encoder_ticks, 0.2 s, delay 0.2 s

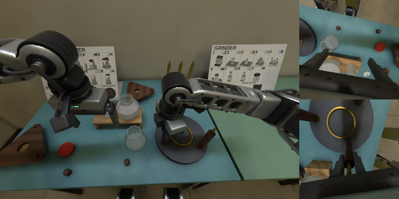R joints 66 27 -77 122 -107 102 162, 319 -60 117, 0 0 -100, -95 -32 0, 24. L joints 93 52 -83 135 -83 95 -96, 301 160 204, 0 0 -100, 0 100 0, 110. Torso joints 341. Base. Head 0 46. Camera 120 0 495, 69 0 -72, 0 -100 0
2805,2360,1175,3438,833,3214,3893,24,3102,2636,1099,3583,1106,3128,953,110,341,0,0,2048,2048,2571

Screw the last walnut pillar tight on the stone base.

2805,2360,1175,3439,833,3214,3893,34,3102,2636,1099,3583,1106,3128,953,110,340,0,0,2048,2048,2572
